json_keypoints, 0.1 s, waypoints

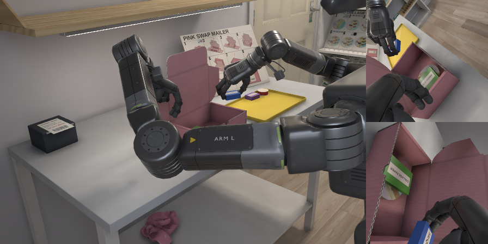R 567 -128 133, 48 -27 -84, 46 89 -2, 49, tips 15 14 124, 23 79 125, 6 78 125, -10 43 56, -22 42 51. L 563 195 157, 14 3 -99, 15 99 5, 50, tips 15 -14 124, 24 -80 125, 7 -79 125, -10 -40 67, -22 -39 60. Base. Camera -177 835 549, 66 -64 -39, -71 -70 -5
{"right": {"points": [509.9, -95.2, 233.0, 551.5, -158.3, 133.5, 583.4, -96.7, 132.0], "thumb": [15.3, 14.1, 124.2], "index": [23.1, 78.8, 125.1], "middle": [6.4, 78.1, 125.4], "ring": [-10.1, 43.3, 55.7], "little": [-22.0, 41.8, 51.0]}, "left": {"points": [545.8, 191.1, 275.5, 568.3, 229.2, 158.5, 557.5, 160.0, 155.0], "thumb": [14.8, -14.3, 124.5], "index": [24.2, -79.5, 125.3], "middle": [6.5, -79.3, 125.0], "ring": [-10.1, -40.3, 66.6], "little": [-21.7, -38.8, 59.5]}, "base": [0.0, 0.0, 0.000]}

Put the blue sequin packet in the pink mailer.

{"right": {"points": [530.7, -58.0, 224.3, 566.5, -119.0, 123.5, 598.6, -73.4, 122.7], "thumb": [16.2, 31.2, 121.4], "index": [22.6, 71.6, 124.3], "middle": [6.0, 67.2, 122.1], "ring": [-10.2, 43.6, 55.4], "little": [-21.3, 41.0, 50.9]}, "left": {"points": [545.8, 191.2, 274.7, 569.0, 229.0, 157.8, 558.2, 160.2, 154.3], "thumb": [14.9, -14.7, 124.5], "index": [24.2, -79.6, 125.3], "ring": [-9.9, -40.4, 67.0], "little": [-21.5, -38.8, 59.5]}, "base": [0.7, -0.7, 0.000]}
